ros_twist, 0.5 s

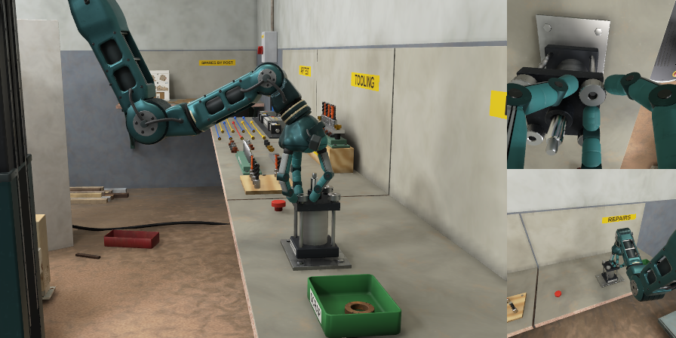R 506 -153 145, -1 0 -100, -86 51 0, 30, tips 0 -24 153, 20 12 152, -19 11 152. Base. Camera 192 -1298 433, 18 96 -20, 98 -18 -1

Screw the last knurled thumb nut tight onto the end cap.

twist: {linear: {x: 0.000, y: 0.000, z: -0.001}, angular: {x: 0.00, y: 0.00, z: 0.04}}
gripper: {position: 0.030}
thumb: {thumb_x: 0.000, thumb_y: 0.000, thumb_z: 0.000}
index: {index_x: 0.003, index_y: 0.001, index_z: 0.002}
middle: {middle_x: 0.000, middle_y: 0.000, middle_z: 0.000}
cmd_vel: {linear: {x: 0.000, y: 0.000}, angular: {z: 0.002}}
